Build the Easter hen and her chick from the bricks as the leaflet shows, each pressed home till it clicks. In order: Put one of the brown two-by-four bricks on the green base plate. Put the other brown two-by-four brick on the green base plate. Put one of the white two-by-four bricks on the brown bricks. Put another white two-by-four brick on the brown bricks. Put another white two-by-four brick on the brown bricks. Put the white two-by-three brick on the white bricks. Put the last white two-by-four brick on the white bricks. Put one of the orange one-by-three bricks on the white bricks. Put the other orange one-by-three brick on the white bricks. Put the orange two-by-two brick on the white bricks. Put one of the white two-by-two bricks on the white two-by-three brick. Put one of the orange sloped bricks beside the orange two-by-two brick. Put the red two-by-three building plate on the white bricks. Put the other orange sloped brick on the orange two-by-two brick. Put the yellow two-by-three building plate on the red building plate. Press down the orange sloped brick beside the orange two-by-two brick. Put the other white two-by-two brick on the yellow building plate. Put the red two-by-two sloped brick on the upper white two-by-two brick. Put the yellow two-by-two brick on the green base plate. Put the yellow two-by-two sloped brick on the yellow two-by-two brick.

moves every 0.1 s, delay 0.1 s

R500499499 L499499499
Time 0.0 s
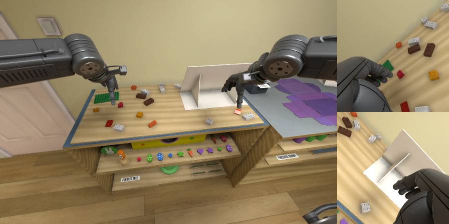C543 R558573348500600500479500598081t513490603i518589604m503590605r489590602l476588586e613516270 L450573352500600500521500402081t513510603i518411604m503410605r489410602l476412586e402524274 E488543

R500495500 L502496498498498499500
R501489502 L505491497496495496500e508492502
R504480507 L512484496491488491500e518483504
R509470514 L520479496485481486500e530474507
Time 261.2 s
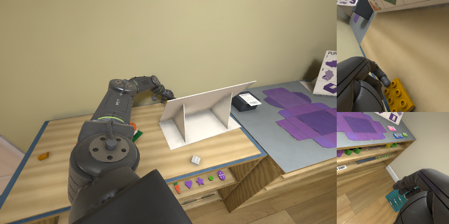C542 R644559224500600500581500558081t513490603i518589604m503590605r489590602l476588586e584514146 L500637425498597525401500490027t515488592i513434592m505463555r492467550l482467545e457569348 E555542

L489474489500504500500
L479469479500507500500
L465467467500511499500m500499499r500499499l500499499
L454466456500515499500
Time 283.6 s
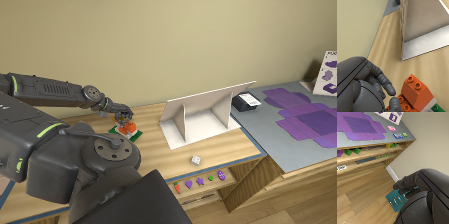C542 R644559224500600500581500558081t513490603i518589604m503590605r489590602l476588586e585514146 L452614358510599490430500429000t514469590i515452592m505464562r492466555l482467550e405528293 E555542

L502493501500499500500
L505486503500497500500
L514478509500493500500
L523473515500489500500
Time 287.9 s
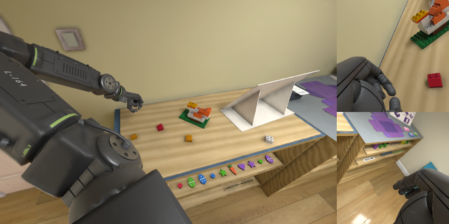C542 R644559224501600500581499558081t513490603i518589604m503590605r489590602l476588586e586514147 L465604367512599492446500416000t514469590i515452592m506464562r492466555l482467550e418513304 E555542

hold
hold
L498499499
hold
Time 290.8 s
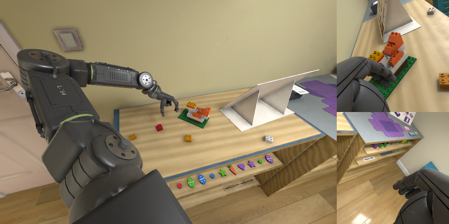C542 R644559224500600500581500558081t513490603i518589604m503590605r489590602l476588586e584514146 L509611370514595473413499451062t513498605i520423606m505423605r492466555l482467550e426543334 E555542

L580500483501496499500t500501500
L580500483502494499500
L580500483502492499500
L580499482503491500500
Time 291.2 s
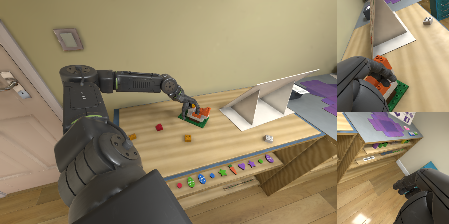C542 R644559224500600500581500558081t513490603i518589604m503590605r489590602l476588586e584514146 L534611365514595474414498449064t513499604i520423606m505422605r492466555l482467550e439561343 E555542

L580499482503490500500
L580499481503489501500
L581501480503487501500
L581502480504487501500
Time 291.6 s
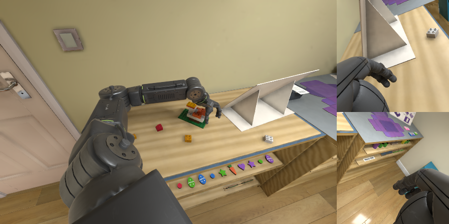C542 R644559224500600500581500558081t513490603i518589604m503590605r489590602l476588586e584514146 L559612360515596477420498440064t513499604i520423606m505422605r492466555l482467550e462579347 E555542

L580503480504486501500
L580504480504485501500
L579506481503484502500
L579508483503483502500
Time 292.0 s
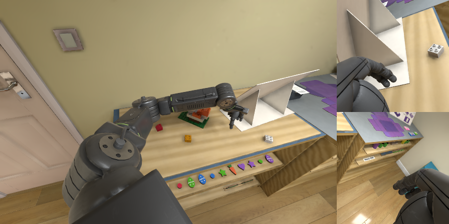C542 R644559224500600500581500558081t513490603i518589604m503590605r489590602l476588586e584514146 L584613355516597482430498429064t513499604i520423606m505422605r492466555l482467550e490587343 E555542

L579512486503482501500e587496466
L577516488503481501500
L569519493503482500500
L558520497503484500500
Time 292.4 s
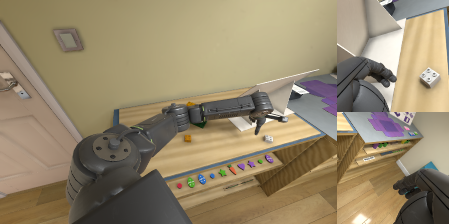C542 R644559224500600500581500558081t513490603i518589604m503590605r489590602l476588586e584514146 L609618351517598486445498416064t513499604i520423606m505422605r492466555l482467550e516585332 E555542

L542518500502488499500
L527514502502491499500
L514509503
hold
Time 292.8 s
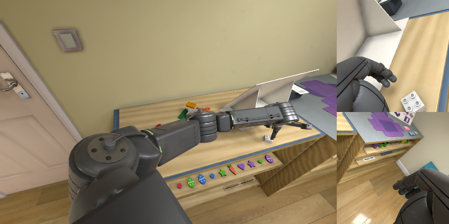C542 R643560224500600500581500558081t513490603i518589604m503590605r489590602l476588586e583514146 L623624351518598490456499410064t513499604i520423606m505422605r492466555l482467550e530581321 E555542

L501501502
hold
hold
hold
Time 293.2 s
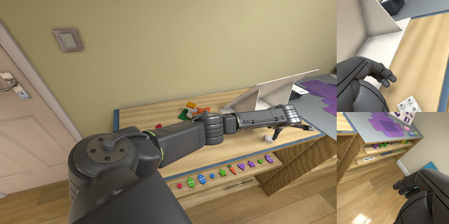C542 R644559224500600500581500558081t513490603i518589604m503590605r489590602l476588586e584514146 L624624352518598491458500409064t513499604i520423606m505422605r492466555l482467550e531581320 E555542

L499504500t500495500i500503499m500505500
L500509500
L500517501500501500500t500495500i500504500m500505500
L500521501t500495500i500506500m500505500
L499522501t500495500i500506500m500505500
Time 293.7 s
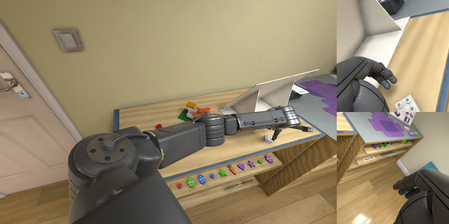C542 R644559224500600500581500558081t513490603i518589604m503590605r489590602l476588586e584514146 L625628352518598491457500410054t513494604i520427605m505428605r492466555l482467550e532581318 E555542

L498520500t500495500i500505500m500505500
L498516500t500495500i500505500m500505500
L498512500t500496500i500505500m500505500
Lt500496500i500505500m500505500
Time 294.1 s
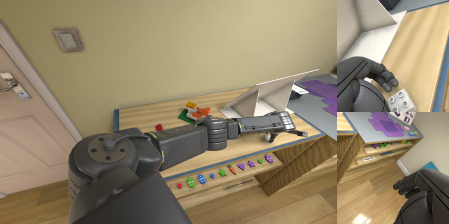C542 R644559224500600500581500558081t513490603i518589604m503590605r489590602l476588586e584514146 L625634352518598491457500410043t513488604i520433605m505433605r492466555l482467550e533582316 E555542

Lt500496500i500505500m500505500
Lt500496500i500505500m500505500
Lt500496500i500505500m500505500
Lt500496500i500504500m500505500
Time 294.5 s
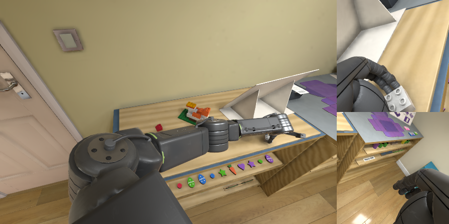C542 R644559224500600500581500558081t513490603i518589604m503590605r489590602l476588586e584514146 L625636352518598491457500410031t513483604i520440605m505440605r492466555l482467550e534583315 E555542

Lt499500500i500499500m500501500
Lt501489498i499504499m500504498r500500499l500500499
Lt502477494i499510497m500509496r500500497l500500498
Lt503470489i498515495m500514494l501500498
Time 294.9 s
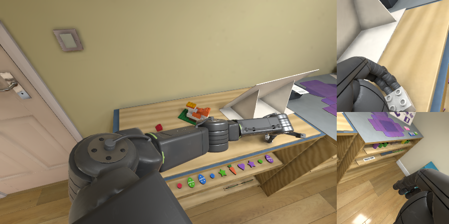C542 R644559224500600500581500558081t513490603i518589604m503590605r489590602l476588586e584514146 L625636352518598491457500410027t513481604i520442605m505442605r492466554l482467549e534583315 E555542

Lt502472490r500500498l501500498
Lt502471490i498515496m499515495r500500498l501500498
Lr500500498
L497499500r500500498l500500498
hold
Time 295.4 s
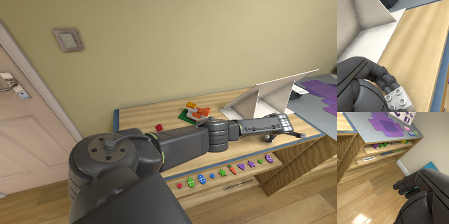C542 R644559224500600500581500558081t513490603i518589604m503590605r489590602l476588586e584514146 L625636352518598491457500410026t513481604i519442605m505442605r492466551l483467546e533583315 E555542

Lt503471489r500500498l500500498
hold
hold
L498489500
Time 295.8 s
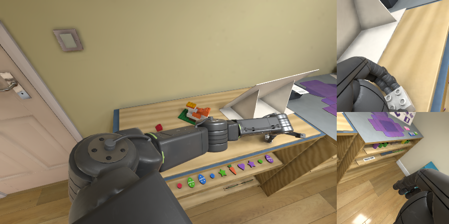C542 R644559224500600500581500558081t513490603i518589604m503590605r489590602l476588586e584514146 L625636352518598491457500410026t513481604i519442605m505442605r492467549l482467544e533583316 E555542

L497478500r500499499l500499499
L497459500
L495443501
L492429502e492478522
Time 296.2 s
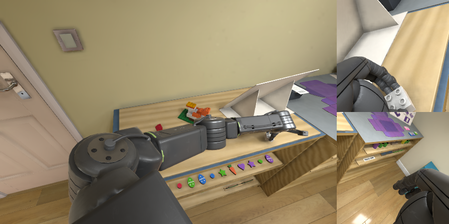C542 R643559224500600500581500558081t513490603i518589604m503590605r489590602l476588586e584514146 L625628352518598491457500410026t513480604i519442605m505442605r492466548l482466543e531581319 E555542

L489422504m500515493r500499499l500499499e490469525
L484418506e487462528
L479417509499501500500e485457529
L472419512e478449532
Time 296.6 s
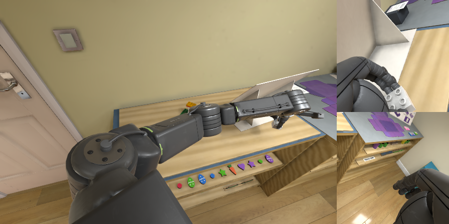C542 R644559224500600500581500558081t513490603i518589604m503590605r489590602l476588586e584514146 L622604353519598491457500410026t513481604i519442605m506442605r492465547l482465543e527571328 E555542

L466422515500502500500e472445533
Re501499502 L458427518e464442533
L451432521499502501500e457442530
L443440525499502501500e448444528
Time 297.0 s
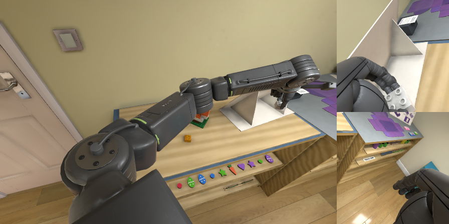C542 R644559224500600500581500558081t513490603i518589604m503590605r489590602l476588586e584514146 L612580358519598492456501410026t513481604i519442605m506442605r492465547l482465543e516554339 E555542

L437448528499503501500e440447525
L431460531e432453521
L426470533499503500500e427460517
L423484535e425473513
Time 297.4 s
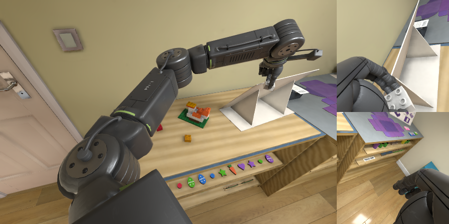C542 R644559224500600500581500558081t513490603i518589604m503590605r489590602l476588586e584514146 L593564366518598492453501412026t513481604i519442605m506442605r492465547l482465542e496538346 E555542

L421495535498503500500e426490511
L422508535e430506509
L424518534499503501500e432518506
L427529533499503501500e435525502
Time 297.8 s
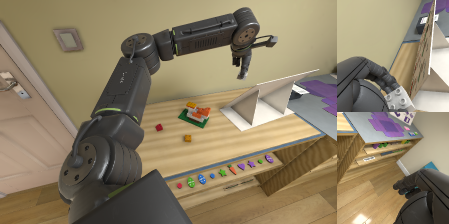C542 R644559224500600500581500558081t513490603i518589604m503590605r489590602l476588586e584514146 L569562377518598490451500413026t513481604i519442605m506442605r492465547l482465542e473537350 E555542

L431538530
L437548527500503500500
L444557524
L453565521500502500500
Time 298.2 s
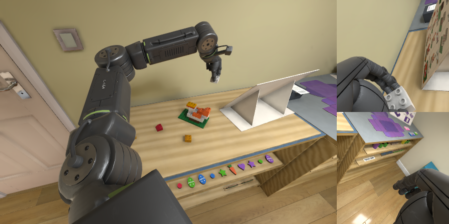C542 R644559224500600500581500558081t513490603i518589604m503590605r489590602l476588586e584514146 L548575387518598489448500415026t513481604i519442605m506442605r492465547l482465542e454547348 E555542

L461570517
L471568512
L480562507
L488549503
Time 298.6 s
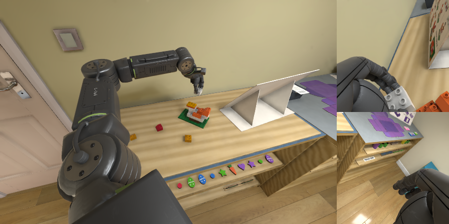C542 R644559224500600500581500558081t513490603i518589604m503590605r489590602l476588586e584514146 L536596392518598489447500415026t513481604i519442605m506442605r492465547l482465542e446553346 E555542

L494536501
L497521500
hold
hold
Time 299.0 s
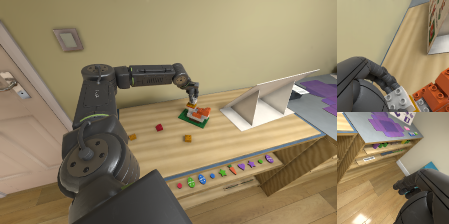C542 R644559224500600500581500558081t513490603i518589604m503590605r489590602l476588586e584514146 L534608393518598489447500415026t513481604i519442605m506442605r492465547l482465542e446555346 E555542

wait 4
L500499499
L501499498
hold
hold
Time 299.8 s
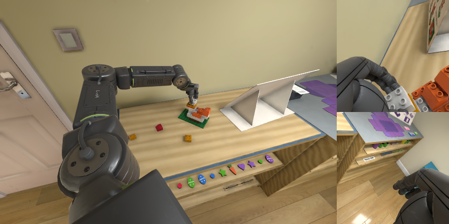C542 R644559224500600500581500558081t513490603i518589604m503590605r489590602l476588586e584514146 L534608393518598489447500415026t513481604i519442605m506442605r492465547l482465542e446555346 E555542

hold
hold
L500502500500500499500
L500504501
L500506501
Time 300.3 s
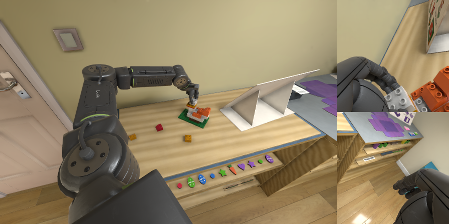C542 R644559224500600500581500558081t513490603i518589604m503590605r489590602l476588586e584514146 L534609393518598489447500415026t513481604i519442605m506442605r492465547l482465542e446555346 E555542

L500505501500500499500
L500504500
hold
hold
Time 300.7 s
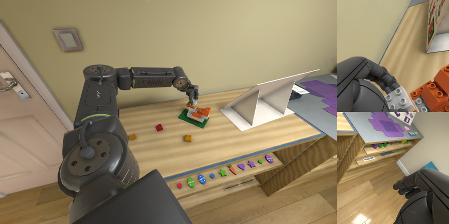C542 R644559224500600500581500558081t513490603i518589604m503590605r489590602l476588586e584514146 L534610393519598489447500415026t513481604i519442605m506442605r492465547l482465542e446555346 E555542

hold
L499499499
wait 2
L500500499
L500501499
L500503499500501500500i500514496m498515494r499499500
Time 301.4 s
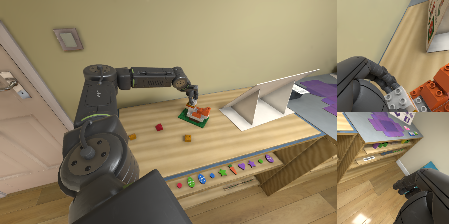C542 R644559224500600500581500558081t513490603i518589604m503590605r489590602l476588586e584514146 L534611393519598489447501415026t513481604i519442605m506442605r492465547l482465542e446555346 E555542

L500505499
L499507499
L499508499
L499509499
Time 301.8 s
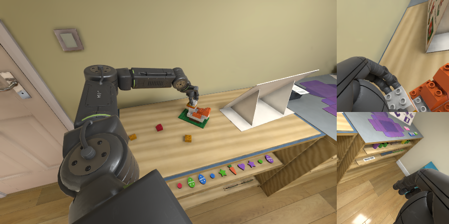C542 R644559224500600500581500558081t513490603i518589604m503590605r489590602l476588586e584514146 L535612394519597489446501416026t513481604i521442605m504442605r491464547l482465542e447556347 E555542

hold
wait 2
L499504499t502478493i499510497m500511496
L499502499t500492498i500504499m500504499
L499501499t500501500i500499500m500499500
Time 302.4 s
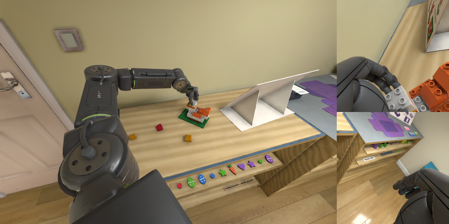C542 R644559224500600500581500558081t513490603i518589604m503590605r489590602l476588586e585514147 L535612394519597489446501416027t513481604i521442605m505442605r491464547l482465542e447556347 E555542

L500500499t500501500i500499500
L500499499t500502500i500498500m500499500
L499496499t500502500i500498500m500498500
L499490499t500505500i500495500m500494500r500501501l500500501
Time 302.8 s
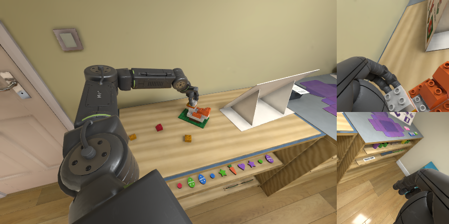C542 R644559224500600500581500558081t513490603i518589604m503590605r489590602l476588586e584514146 L534612393519598488446500416031t513483604i521440605m505440605r491464547l482465542e446556346 E555542

L499483499t500509500i499490500m500489500r500501504l501502502
L500474499t500513500i499486500m500485500r500501503l500501503
L500468500500501500500t500511500i499488500r500501505
L499468501501506501500l500500505
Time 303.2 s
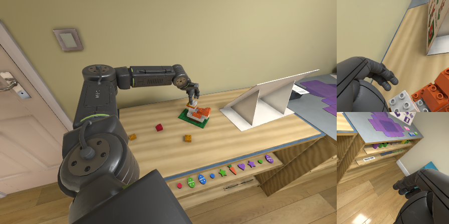C542 R644559224500600500581500558081t513490603i518589604m503590605r489590602l476588586e584514146 L534605393519598488446500416058t513496604i520425606m505425605r491466551l481466545e446555346 E555542

L498471502502514502500r500501504
L495480502503524504500m501499500r500500502
L492487501505533504500r500500502
L487496498507541504500
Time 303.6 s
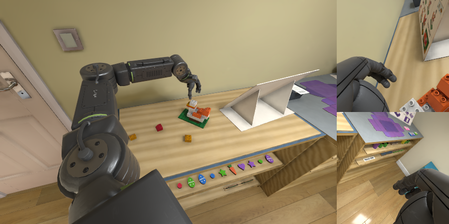C542 R644559224500600500581500558081t513490603i518589604m503590605r489590602l476588586e584514146 L533598394513598488430500429063t513499604i520423605m505423605r491466555l482467549e446554346 E555542

L481502494508547504500
L475508489510549503500
L470512485510550501500
L466515481510550499500
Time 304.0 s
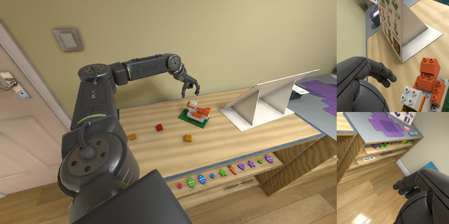C542 R644559224500600500581500558081t513490603i518589604m503590605r489590602l476588586e584514146 L526600392504600493404502473064t513499604i520423605m506423605r491466556l482467550e443555345 E555542

L462518478509550499500
L459520474509549498500
L456522472509549497500
L454524471508548496500
